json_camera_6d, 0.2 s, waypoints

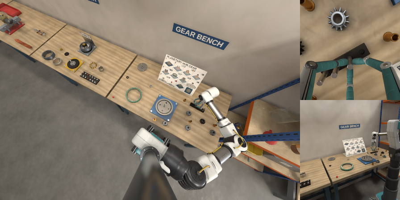R 476 50 1123, 0 36 93, 3 -93 36, 10, tips 0 -12 199, 11 6 200, -9 5 200. Base. Camera 1123, 0 -36 -93
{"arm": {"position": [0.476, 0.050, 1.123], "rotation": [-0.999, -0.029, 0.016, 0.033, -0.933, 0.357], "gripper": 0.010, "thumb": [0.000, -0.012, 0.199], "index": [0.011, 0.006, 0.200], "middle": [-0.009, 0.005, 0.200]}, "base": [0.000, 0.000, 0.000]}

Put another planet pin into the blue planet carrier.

{"arm": {"position": [0.476, 0.050, 1.123], "rotation": [-0.999, -0.029, 0.016, 0.033, -0.934, 0.357], "gripper": 0.000, "thumb": [0.000, -0.001, 0.195], "index": [-0.003, -0.002, 0.194], "middle": [0.005, -0.003, 0.194]}, "base": [0.000, 0.000, 0.000]}
